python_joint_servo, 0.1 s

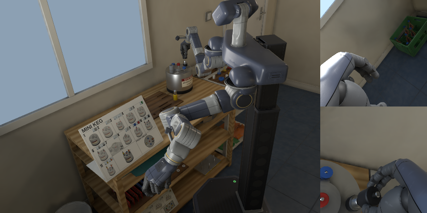R joints 84 60 -4 68 8 -91 -5, 191 -785 261, 0 1 -100, 28 -96 -1, 27, tips 15 26 124, 23 67 125, 6 68 125, -10 43 56, -22 42 51. L joints 3 73 69 97 -39 -99 -64, 445 501 258, 0 0 -100, -95 -33 0, 45, tips 15 -17 124, 24 -76 126, 7 -77 125, -10 -40 66, -21 -40 60. Torso joints 599. Base. Camera 406 1125 979, 1 -85 -52, -100 4 -8
right.servo_j([1.472, 1.041, -0.063, 1.188, 0.133, -1.589, -0.085])
right.gripper.move(0.027)
right.move_thumb(0.015, 0.026, 0.124)
right.move_index(0.023, 0.067, 0.125)
right.move_middle(0.006, 0.068, 0.125)
right.move_ring(-0.010, 0.043, 0.056)
right.move_little(-0.022, 0.042, 0.051)
left.servo_j([0.049, 1.280, 1.199, 1.687, -0.677, -1.724, -1.122])
left.gripper.move(0.045)
left.move_thumb(0.015, -0.017, 0.124)
left.move_index(0.024, -0.076, 0.126)
left.move_middle(0.007, -0.077, 0.125)
left.move_ring(-0.010, -0.040, 0.066)
left.move_little(-0.021, -0.040, 0.060)
torso.move(0.599)
base.move(0.000, 0.000, 0.000)

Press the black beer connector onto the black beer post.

right.servo_j([1.474, 1.021, -0.066, 1.196, 0.133, -1.571, -0.085])
right.gripper.move(0.012)
right.move_thumb(0.018, 0.053, 0.115)
right.move_index(0.022, 0.053, 0.121)
right.move_middle(0.006, 0.055, 0.121)
left.servo_j([0.049, 1.278, 1.201, 1.689, -0.674, -1.723, -1.124])
left.gripper.move(0.044)
left.move_ring(-0.010, -0.041, 0.065)
torso.move(0.600)
